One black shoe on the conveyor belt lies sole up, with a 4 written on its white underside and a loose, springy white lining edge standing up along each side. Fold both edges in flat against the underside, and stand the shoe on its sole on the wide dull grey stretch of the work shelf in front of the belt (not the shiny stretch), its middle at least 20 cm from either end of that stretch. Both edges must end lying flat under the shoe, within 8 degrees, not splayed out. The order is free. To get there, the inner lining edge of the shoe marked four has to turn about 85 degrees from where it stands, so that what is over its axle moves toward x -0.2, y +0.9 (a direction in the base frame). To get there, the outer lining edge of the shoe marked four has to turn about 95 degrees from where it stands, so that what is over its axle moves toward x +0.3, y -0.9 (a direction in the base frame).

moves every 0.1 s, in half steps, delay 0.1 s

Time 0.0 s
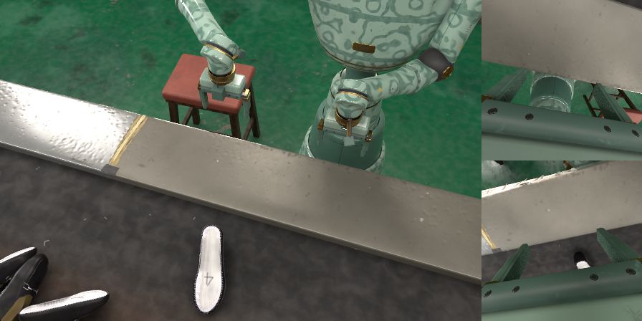C555 R480746467500600500593500464110e459684536 L559767445500600500407500536110e622724480

hold
L498498499499500502500
L492490490500502507500e506498483
L482478476499504516500e516492460
L470464462500504526500e526486438
L463446450502506534500e537476417
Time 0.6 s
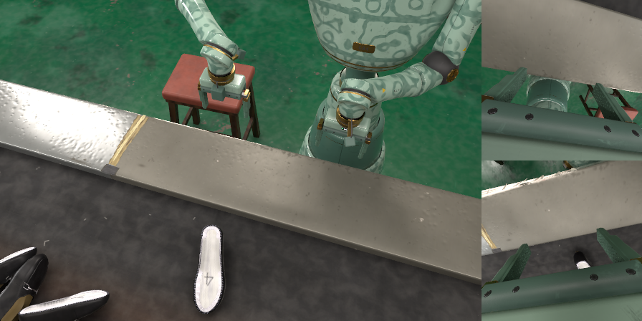C555 R480746467500600500593500464110e459684536 L556763441491600499408492537110e623724476

L461424446503510540500e549462398
L464400446506512547500e561444387
R502498501 L473380449509512549500e572426385
L486362455513510549500e580406387
L499350461516506549500e587392399
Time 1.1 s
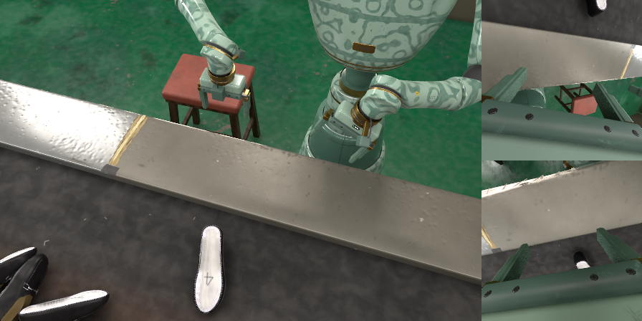C555 R480746467500600500593500464110e459684536 L547738427453588506422456544110e637711449

L512340467520500546500e591384418
L521334471521494545500e591382440
L527336472522490543500e587388461
L531348475522488540500e580400480
L531364477520486535500e573416495
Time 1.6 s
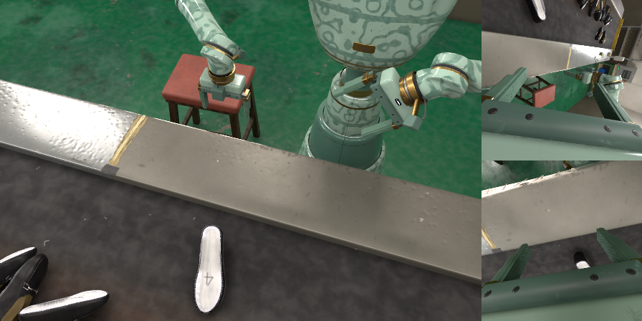C555 R480746467500600500593500464110e459684536 L552695419422560516446422531110e661680429

L529386481516486530500e556436503
L523416484512488522500e543454507
L515448488507492514500e527470506
L506476494e512490503
hold
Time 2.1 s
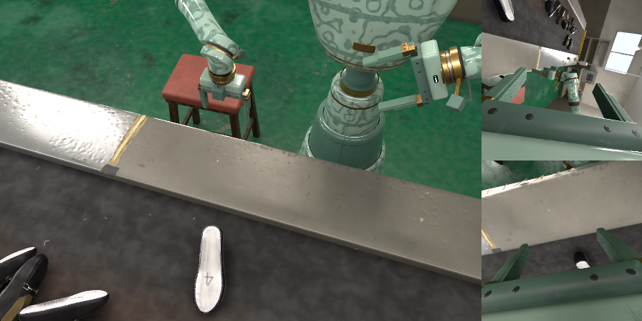C555 R480746467500600500593500464110e459684536 L558672414410541512461409516110e675664429

hold
hold
hold
R499500497
R497500491496500502500
R494500480492498505500e499498494
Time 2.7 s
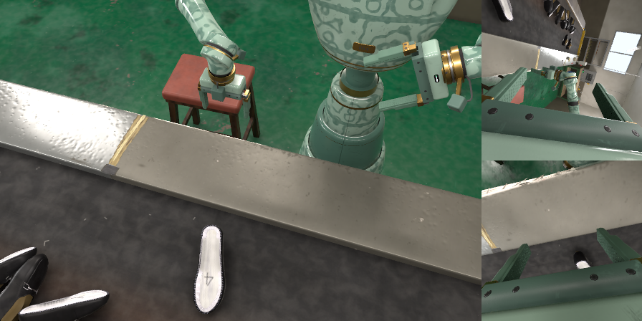C555 R480746466500600499593500464110e459684536 L558672414410541513461409516110e675664429

R491500466488496507500e500496486
R487500454482496510500e501496484
R481496440477494514500e501496484 L502500501
R478492427472490518500e501496477
R477486414468486520500e500492474
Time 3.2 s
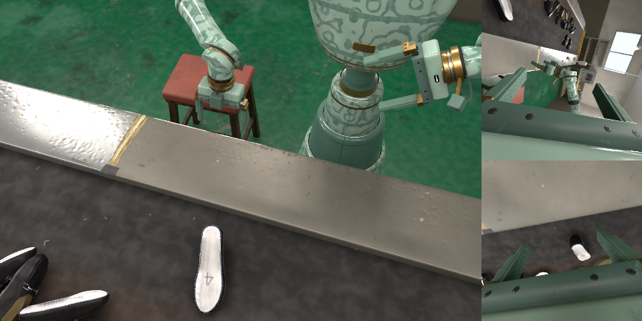C555 R476745454491598483595504468110e459683532 L558672414410541513461409516110e675664429

R477476404463482524500e501490469
R476466394458476528500e502488468
R481454385456470531500e501484465
R489438381454462537500e502480461
R500424379454456542500e503476459
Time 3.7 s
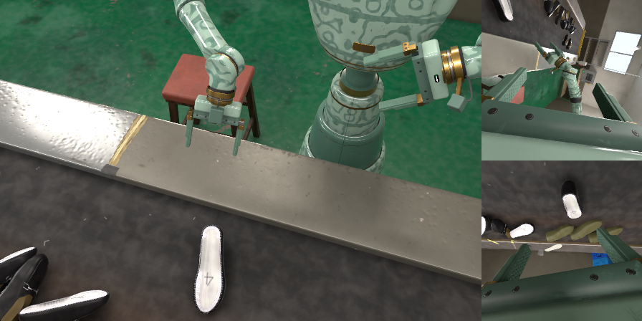C555 R471737425476581446597519486110e459680523 L558672414410541513461409516110e675664429

R513412380453448546500e504474460
R530404388455442552500e504468460
R548404400459436557500e506464458
R563408414464430563500e506464461
R575418432470428569500e507460464
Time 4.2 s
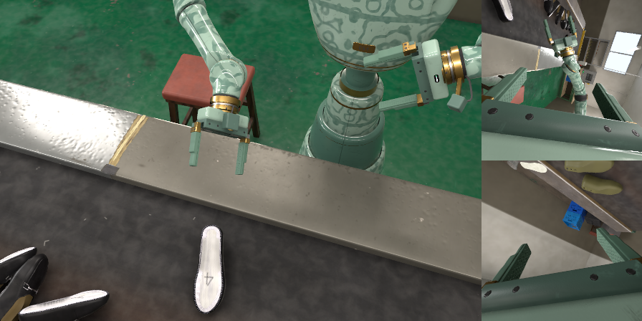C555 R479713395487541410576563518110e461672511 L558672414410541513461409516110e675664429

R581434452475426572500e508454462
R580454468483426575500e509450468
R571478486492428578500e511450469
R554498501497432582500e511448472
R532514513503436580500e513446473
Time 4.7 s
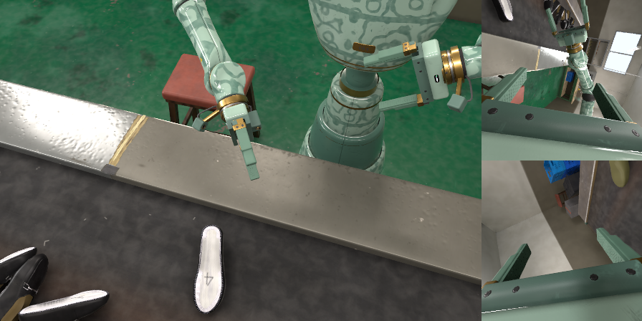C555 R499700385528531409496595532110e463660501 L558672414410541513461409516110e675664429

R505524522510442580500e514446475
R476530525515450579500e514448483
R454530527518458576500e513452487
R437520528520464572500e513454487
R423512527520472568500e514456490
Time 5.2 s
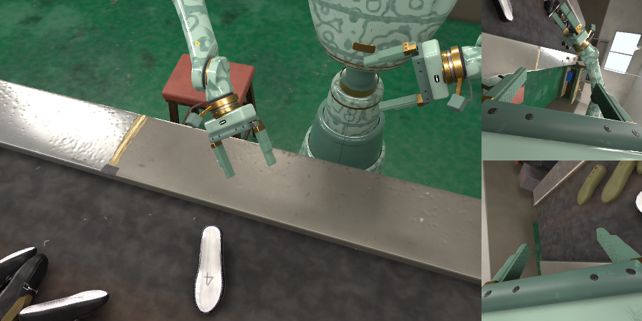C555 R494708391532565431422559519110e467646495 L558672414410541513461409516110e675664429

R417502525520480561500e514456493
R419496526520484554500e513462494
R424486522517490547500e513464494
R436484518514494538500e510474495
R449484512510496528500e507484497
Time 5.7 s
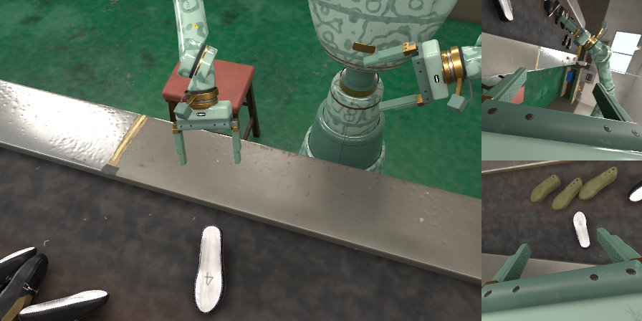C555 R473707397502585447401509510110e470635494 L558672414410541513461409516110e675664429

R465488510509498520500
R481492507505498510500
hold
R500500500
hold
hold
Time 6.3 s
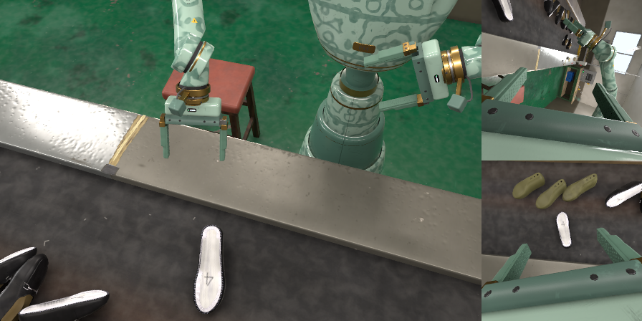C555 R466705399493587451400496508110e471632493 L558672414410541513461409516110e675664429

hold
hold
hold
R502498504
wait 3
R500502500 L499502502
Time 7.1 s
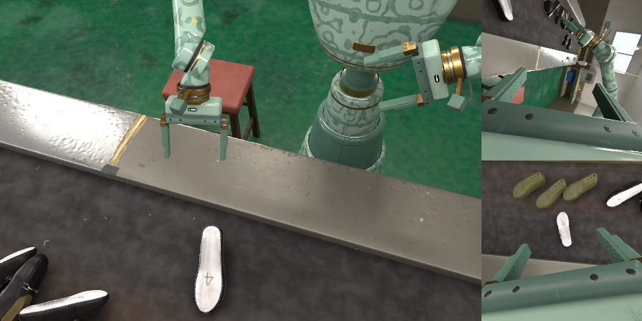C555 R466705399493587451400496508110e471632494 L558672414410541513461409516110e675664429

R500510500e497514501 L500508500e498516499
R500518500e494526501 L500518500e498530499
R500528500e493536503 L500528500e498538499
R500536500e492542502 L499536502e498544499
R502544501e492548502 L499544502e500548500
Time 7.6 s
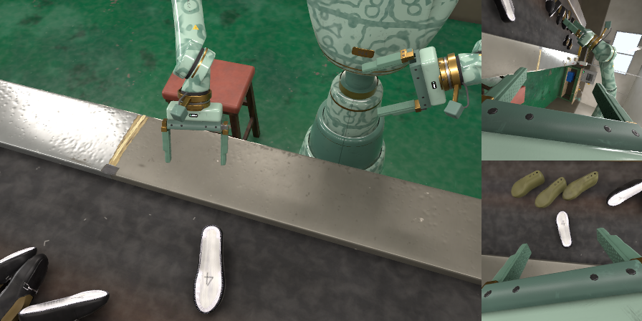C555 R466710399493587451400496508110e470637494 L558677414410541513461409516110e675670429

R502546501e493546500 L502546501e501548498
R500544500e493546500 L502544501e501548498
R499540502e493544500 L500540500e499544497
R499538502e493542500 L500538500e499542497
R500536500e493540500 L500536500e500540496
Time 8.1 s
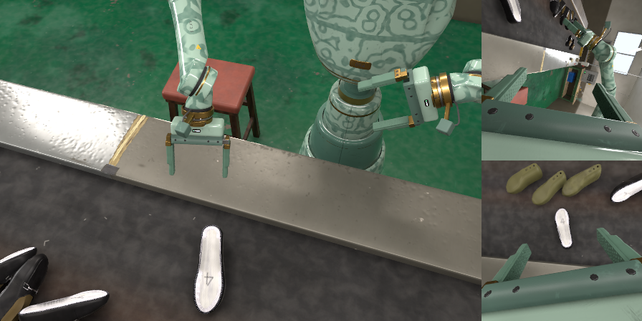C555 R466723399493587451400496508110e468650494 L558690414410541513461409516110e675683428

R502538501e493542500 L500538500e500542496
R502538501e493542500 L502538501e500542496
R500540500e493544500 L502538501e500544496
R500538500e491544499 L499538502e499544494
R500540500e491544499 L499540502e499544494
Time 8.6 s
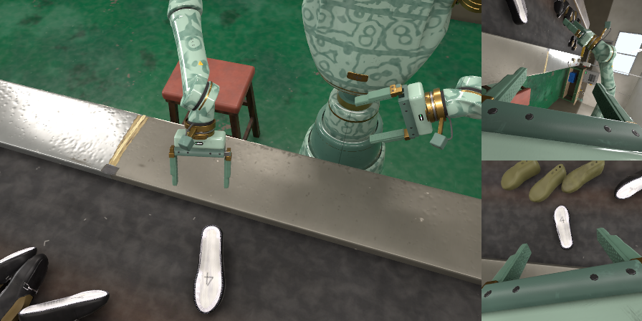C555 R466734399493587451400496508110e466661494 L558701414410541513461409516110e675694427

R500538500e491544499 L500538500e502542494
R502540501e490546501 L500540500e500544493
R501542503e490546501 L500542500e500546493
R499544502e489548498 L501542503e502546494
R500542500e489548498 L501542503e502546494
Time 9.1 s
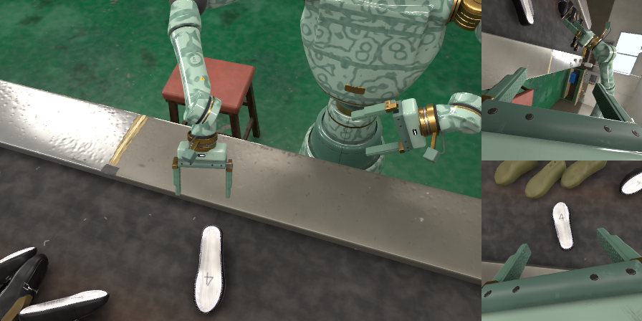C555 R466745399493587451400496508110e463674494 L558712414410541513461409516110e675707426

R502540501e489548498 L500540500e500544493
R502540501e488548500 L500540500e500544493
R500538500e489546498 L502538501e500544493
R499538502e488546500 L501538503e501542491
R502540501e488550500 L499542502e501544491
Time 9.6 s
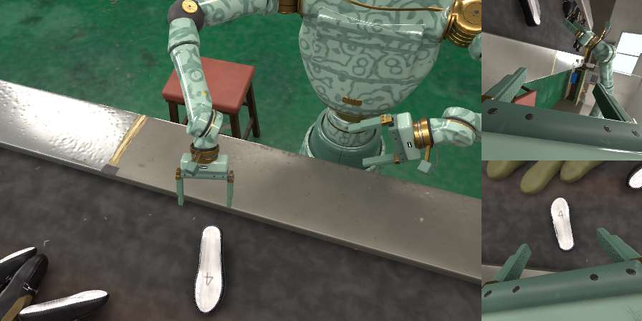C555 R466757399493587451400496508110e460687494 L558723414410541512461409516110e675719424

R502542501e487552499 L499542502e500546493
R499536502e487550501 L502536501e500542493
R499530502e487548501 L501530503e501538491
R502522501e487544501 L501522503e500534488
R502512501e489534502 L502514501e501522491
